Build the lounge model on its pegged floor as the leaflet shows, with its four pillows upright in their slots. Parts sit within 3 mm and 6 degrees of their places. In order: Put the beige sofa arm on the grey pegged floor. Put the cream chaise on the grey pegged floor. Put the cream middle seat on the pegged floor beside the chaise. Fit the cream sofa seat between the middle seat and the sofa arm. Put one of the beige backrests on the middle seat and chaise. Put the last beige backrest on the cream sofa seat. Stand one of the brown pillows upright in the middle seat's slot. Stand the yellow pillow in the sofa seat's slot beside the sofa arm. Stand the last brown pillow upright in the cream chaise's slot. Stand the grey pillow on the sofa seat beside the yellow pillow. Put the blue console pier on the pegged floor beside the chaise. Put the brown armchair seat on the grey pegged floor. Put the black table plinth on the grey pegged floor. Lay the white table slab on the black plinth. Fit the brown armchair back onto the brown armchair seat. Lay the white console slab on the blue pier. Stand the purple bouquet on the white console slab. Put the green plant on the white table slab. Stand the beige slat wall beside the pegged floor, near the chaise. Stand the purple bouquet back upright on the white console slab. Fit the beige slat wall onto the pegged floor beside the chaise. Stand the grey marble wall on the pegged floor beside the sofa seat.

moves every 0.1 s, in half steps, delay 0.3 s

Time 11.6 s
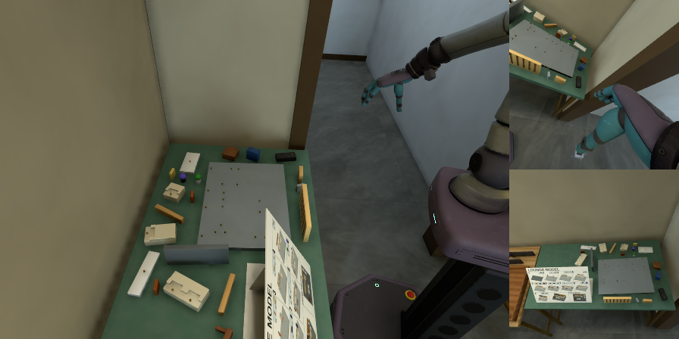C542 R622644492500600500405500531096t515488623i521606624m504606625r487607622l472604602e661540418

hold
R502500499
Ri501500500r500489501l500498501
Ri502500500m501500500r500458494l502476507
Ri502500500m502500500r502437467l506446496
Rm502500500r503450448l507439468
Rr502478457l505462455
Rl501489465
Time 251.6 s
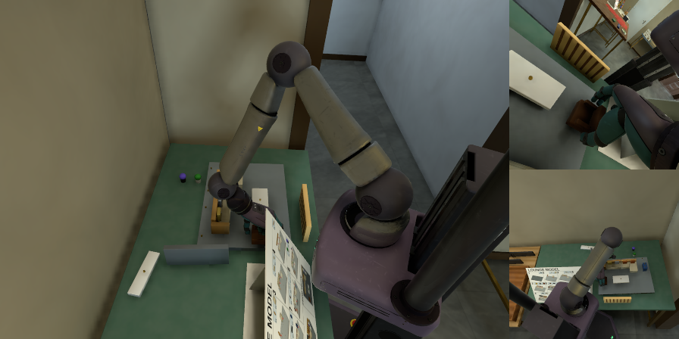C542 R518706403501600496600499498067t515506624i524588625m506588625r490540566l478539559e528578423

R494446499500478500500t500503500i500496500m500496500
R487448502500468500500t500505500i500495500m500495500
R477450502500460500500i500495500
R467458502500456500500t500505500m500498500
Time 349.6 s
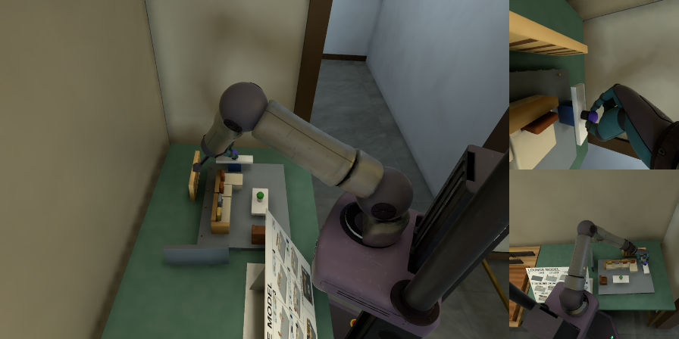C542 R494695484558575532451501587010t515530623i516564625m507545562r490543556l478542550e503587392

Rt500496500i500503500m500499503r500499502l500499501
Rt500497501i499502500m500499506r500500504l501498505
Ri499502500r500499503l500499504
Ri499502500m500500506r500498506l501499506
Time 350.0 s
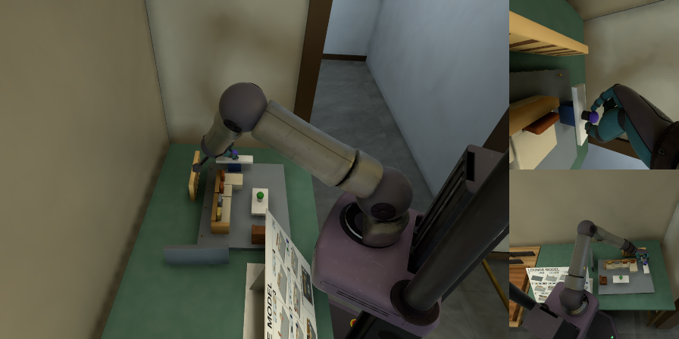C542 R494696484558575532451501587016t515526623i517568625m507545562r490543556l478542550e503587392

Rm500500506
Rm499499505r500501503l501499504
Rr500500502
Rm500500501r500500502
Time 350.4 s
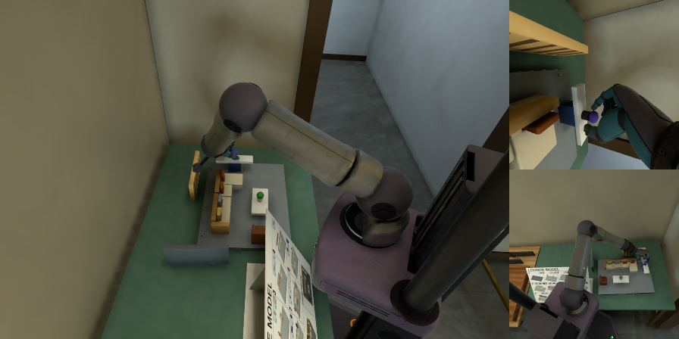C542 R494695484558575532451501587020t515523624i516571625m507544569r490541561l478540555e503587392

R503498500
R503488500
R503474500
R503456500e514470495
R502442499
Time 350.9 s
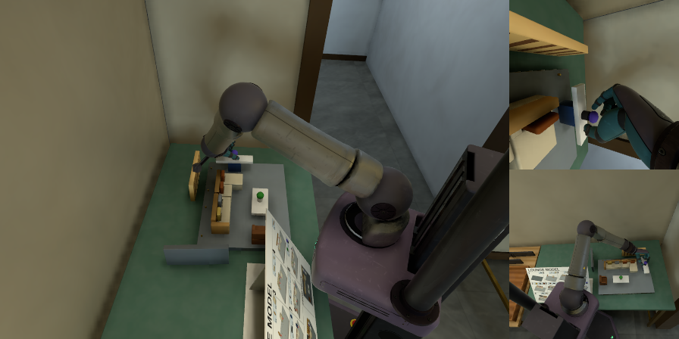C542 R494695484558575532451501587020t515523624i515571625m506544574r490541565l479539559e503587392

R502434499
R502436499
R503446500
R503460500
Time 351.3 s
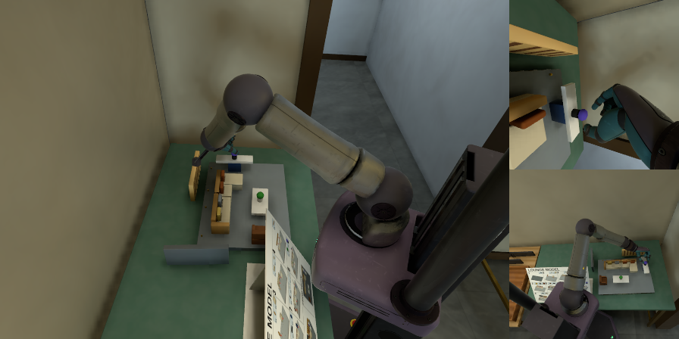C542 R494687484558575532451501587020t515523624i515571625m507544574r490541565l479539559e506582391

R503476500
hold
hold
hold
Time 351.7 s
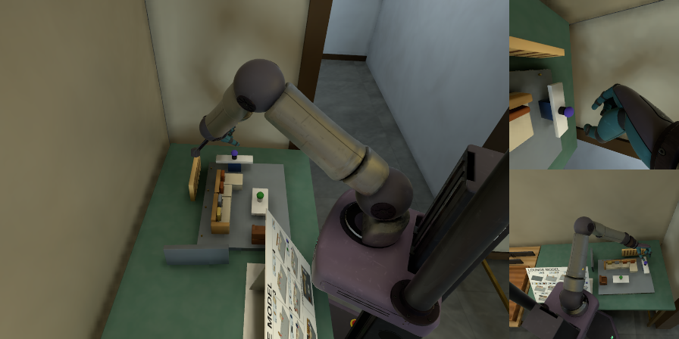C542 R494679484558575532451501587020t515523624i515571625m507544574r490541565l479539559e511575391

Rt500499500i500501500
Rt500493501i500508501m499501506
Rt500482502i501519502m498508528
Rt500474500i503527500m498532546
Rt500474498i506525497m498552541
Rt500482497i506515497m501548521
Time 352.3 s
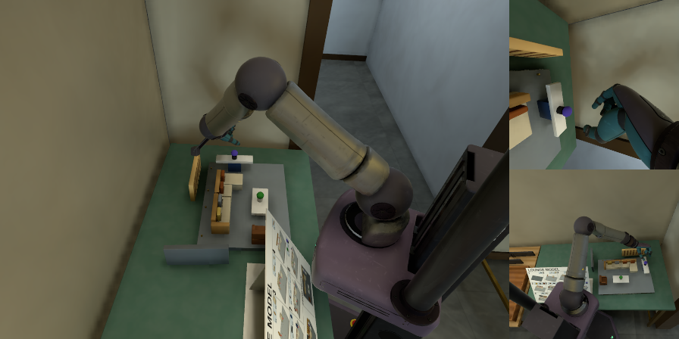C542 R494678484558575532451501587027t515519625i516577626m506544578r490541565l479539559e511574391

Ri505506499m503532505
Rm502515500
Ri501500500
R497500500500498500500t500509501i500488501m500489500
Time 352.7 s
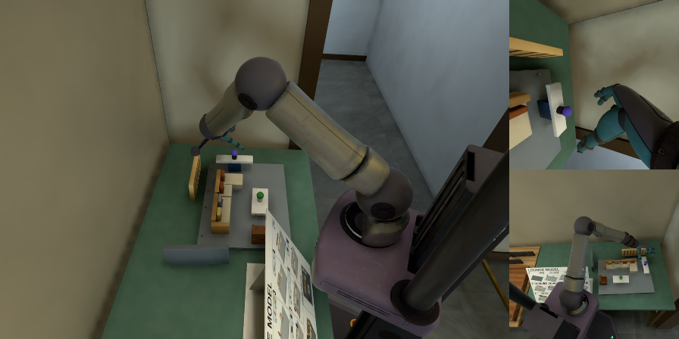C542 R494678484558575532451501587096t515490624i522606624m505596625r490541565l479539559e511574391

R488502494500496503500t500511501i500485501m500488500
R477504489497490507500t500514501i500487500m500488500
R471504484494482512500t500512500i501489500m500488500
R468504483489474515500t500512500i500488500m500488500e507486490
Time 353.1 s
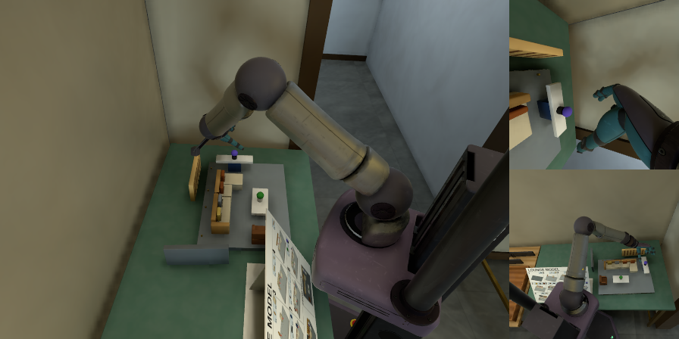C542 R494678484558575532450501587090t515493624i523598626m506598626r490541565l479539559e511574391

R467504482486468518500t500512500i500488500m500488500
R464506481484464519500t500512500i500489500m500488500
R464506481482462520500t500510500i500495500m500495500
R462508481480462520500t500502500i500496500m500495500
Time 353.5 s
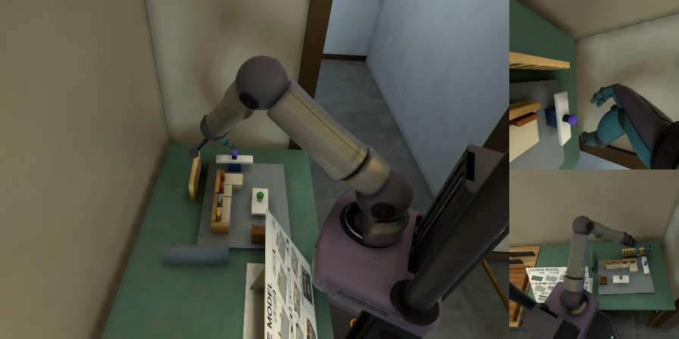C542 R488679481549580535441501580059t515509624i524581626m506583625r490541565l479539559e512572390

R462506481480462520500t500503500m500497500
R463506482480462517500t500501500m500498500
R463508482479462515500t501509498i500495499m500495498r500500499l500500499e545482569
R461508484476464515500t500502500i500499500m500499500r500499501l500500501e568478599
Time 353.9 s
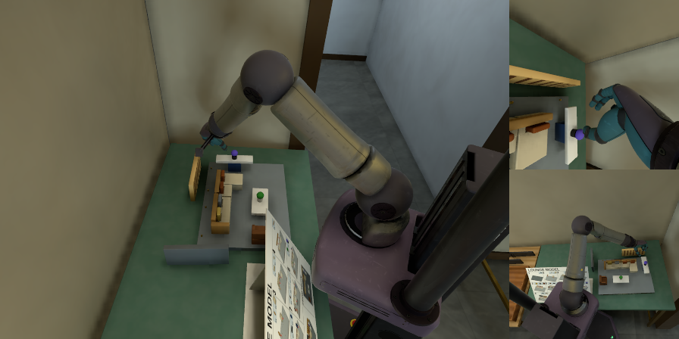C542 R480681478531589535424501565041t515518625i524573625m506574626r490541565l479539559e514570390

R461506486476464515500i500501500e566488598
R461506486477462512500m500502501r500500501l500500501e537506569
R460508485475462510500e510520545
R461514484474462509500e492532533
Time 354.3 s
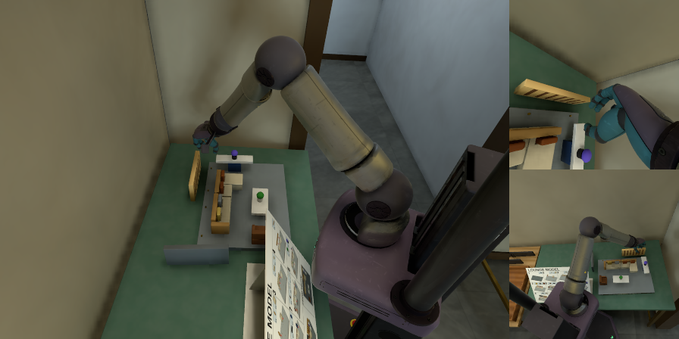C542 R472683475515595528411501545033t515523624i524570625m506571625r490540566l479539560e521567399

R464520484473464507500
R469522488475466506500
R474524491476468505500
R483524493481474504500
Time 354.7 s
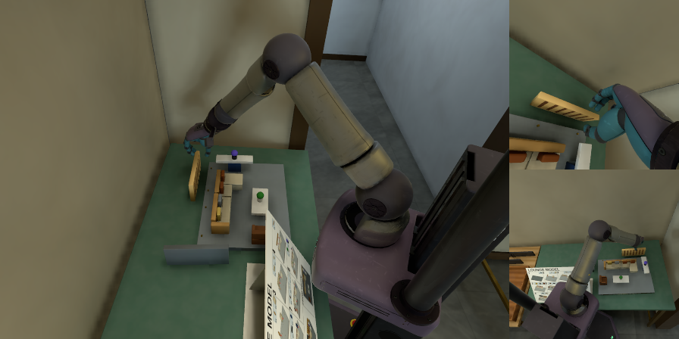C542 R464685471504599516403501523036t515521625i524572625m506572625r490540566l478539560e524569409

R492524496487482502500
R498520497491488501500
hold
hold
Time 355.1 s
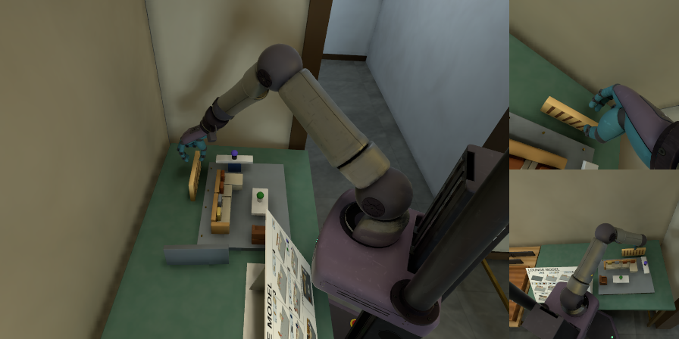C542 R459690469500600502400500505036t515521625i524572625m506572625r490540566l478539560e522577416

hold
R502516499
R500534497501500502500t500504500i500495500m500496500
R502546499t501508499i500497500m500496499r500500499l501500499
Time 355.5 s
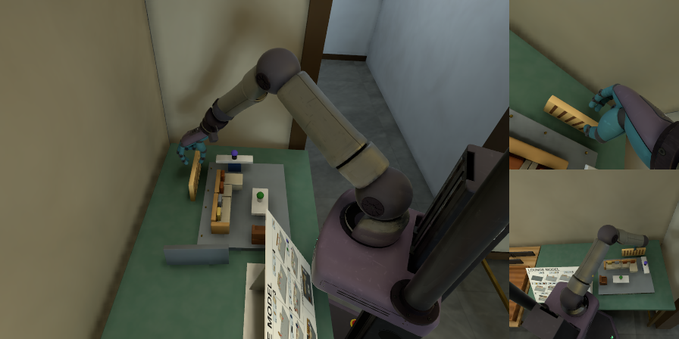C542 R459692469500600500400500501036t515521625i524572625m506572625r490540566l478539560e522580418

R502546499t500504500i500497500m500496500r500499500
R502538499t500509498i500496499m500496499r500500499
R502528499t499499500i500499500m500501500r500500501
R502516499m500501500
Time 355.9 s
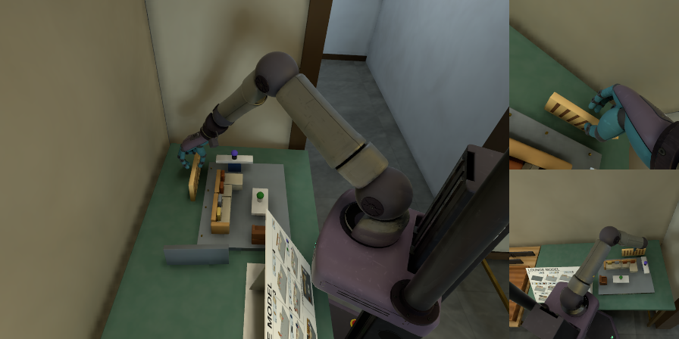C542 R459698469500600500400500501028t515526624i524569625m506569625r490540566l479539560e521583420

R502506499
hold
Rt500504500i500496500m500496500
hold
